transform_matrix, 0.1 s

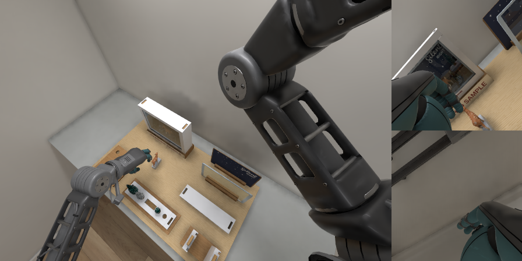R 303 -250 1040, 93 -5 36, -36 0 93, 96, tips 15 -12 123, 21 106 124, 4 106 125, -13 107 122. L 539 -10 145, 23 -10 -97, -25 95 -16, 37, tips 15 -21 125, 24 -73 126, 6 -73 126, -10 -40 66. Base. Head -36 57. Camera 217 -41 768, 44 -32 -84, -58 -81 0
right matrix: 0.046 -0.359 0.932 0.303 0.999 0.003 -0.048 -0.250 0.015 0.933 0.359 1.040; gripper: 0.096; thumb: 0.015 -0.012 0.123; index: 0.021 0.106 0.124; middle: 0.004 0.106 0.125; ring: -0.013 0.107 0.122
left matrix: -0.941 -0.252 0.225 0.539 -0.280 0.955 -0.099 -0.010 -0.190 -0.157 -0.969 0.145; gripper: 0.037; thumb: 0.015 -0.021 0.125; index: 0.024 -0.073 0.126; middle: 0.006 -0.073 0.126; ring: -0.010 -0.040 0.066
base: 0.000 0.000 0.000
head: -0.621 0.996

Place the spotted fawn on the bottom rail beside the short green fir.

left matrix: -0.964 -0.092 0.249 0.541 -0.129 0.982 -0.135 -0.015 -0.232 -0.163 -0.959 0.138; thumb: 0.015 -0.020 0.125
